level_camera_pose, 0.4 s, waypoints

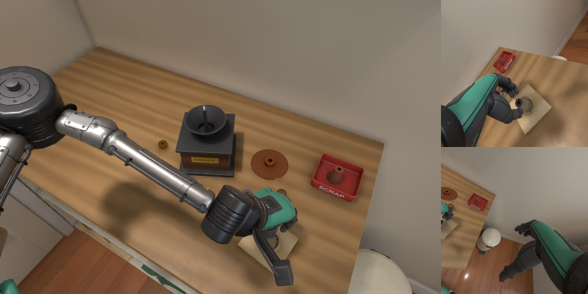R 244 299 0, 0 100 0, 70 0 71, 96, tips 15 -12 123, 21 106 124, 4 106 125, -13 107 122, -28 104 102. L 91 542 212, 0 100 1, -82 1 -58, 32, tips 15 -23 124, 24 -71 125, 7 -70 126, -10 -40 66, -21 -39 60. Base. Camera 1429, -2 78 63, 100 3 0
R561575250500600500570500571096t500500500i500500500m500500500r500500500l500500500 L523636303500600501418501442032t500500500i500500500m500500500r500500500l500500500 B500500500

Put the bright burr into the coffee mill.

L522640303500600501418501442019t500493500i500506500m500509500r500500499
